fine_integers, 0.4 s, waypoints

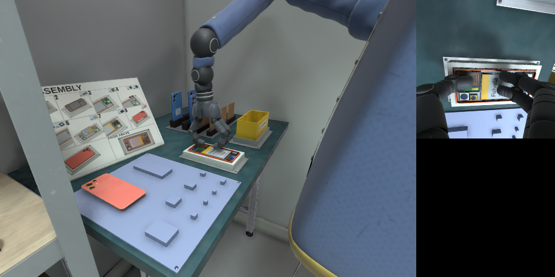R 572 -111 32, -12 -3 -99, -96 -24 13, 46, tips 0 -35 157, 15 34 160, -15 33 160. Camera 96 413 366, 63 -67 -39, -73 -68 1
57226,-11111,3189,23923,-18792,-1240,4584,0,-3463,15747,1517,3413,15987,-1517,3330,16001

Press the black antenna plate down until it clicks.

57147,-11069,2136,23903,-18774,-1272,4623,0,-3530,15836,1517,3389,15991,-1517,3290,15987
